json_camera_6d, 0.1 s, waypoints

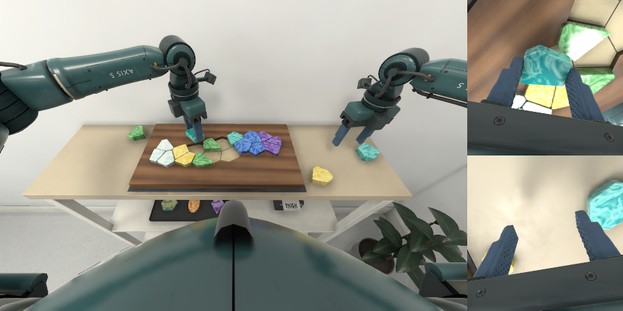R 342 -46 508, -1 64 77, 99 -10 9, 67. L -118 -72 513, -1 65 76, 58 62 -52, 49. Base. Head 0 50. Camera 424, 0 -64 -77
{"right": {"position": [0.342, -0.046, 0.508], "rotation": [-0.137, -0.761, 0.635, 0.991, -0.101, 0.094], "gripper": 0.067}, "left": {"position": [-0.118, -0.072, 0.513], "rotation": [0.813, -0.441, 0.380, 0.582, 0.622, -0.524], "gripper": 0.049}, "base": [0.000, 0.000, 0.000], "head": [0.000, 0.872]}

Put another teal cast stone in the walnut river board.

{"right": {"position": [0.398, -0.039, 0.505], "rotation": [0.011, -0.767, 0.641, 1.000, 0.007, -0.008], "gripper": 0.067}, "left": {"position": [-0.066, -0.073, 0.517], "rotation": [0.819, -0.439, 0.369, 0.573, 0.626, -0.529], "gripper": 0.041}, "base": [0.000, 0.000, 0.000], "head": [-0.005, 0.867]}
